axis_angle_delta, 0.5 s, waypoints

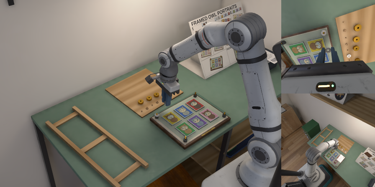R 528 60 85, 1 0 -100, 100 -10 1, 19. Base. Camera -319 810 1032, 63 -46 -63, -58 -81 0

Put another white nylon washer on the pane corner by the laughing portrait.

position: -14.6 3.5 0.0; rotation: 0.04 0.04 1.00 6.8; gripper: 0.9
base: 0.0 0.0 0.0
